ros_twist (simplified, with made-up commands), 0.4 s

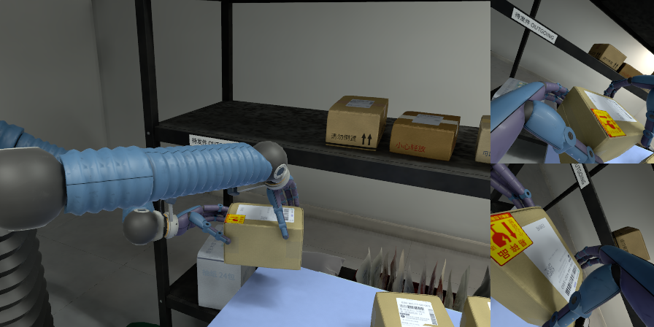R 875 -349 238, 29 -4 -96, 42 90 9, 116, tips 14 -29 138, 22 112 141, 5 112 142, -11 113 137. L 745 -289 205, 88 -40 -26, -42 -91 -1, 116, tips 15 27 139, 23 -113 141, 6 -113 141, -11 -113 137. Camera 489 -1220 731, 28 90 -34, 95 -30 1

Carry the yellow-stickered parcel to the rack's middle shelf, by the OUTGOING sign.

right_twist: {linear: {x: -0.001, y: 0.001, z: 0.085}, angular: {x: 0.00, y: 0.00, z: 0.00}}
right_gripper: {position: 0.111}
right_thumb: {thumb_x: 0.000, thumb_y: 0.000, thumb_z: 0.000}
right_index: {index_x: 0.000, index_y: 0.000, index_z: 0.000}
right_middle: {middle_x: 0.000, middle_y: 0.000, middle_z: 0.000}
right_ring: {ring_x: 0.000, ring_y: 0.000, ring_z: 0.000}
left_twist: {linear: {x: 0.001, y: 0.000, z: 0.087}, angular: {x: 0.00, y: 0.00, z: 0.00}}
left_gripper: {position: 0.110}
left_thumb: {thumb_x: 0.000, thumb_y: 0.000, thumb_z: 0.000}
left_index: {index_x: 0.000, index_y: 0.000, index_z: 0.000}
left_middle: {middle_x: 0.000, middle_y: 0.000, middle_z: 0.000}
left_ring: {ring_x: 0.000, ring_y: 0.000, ring_z: 0.000}
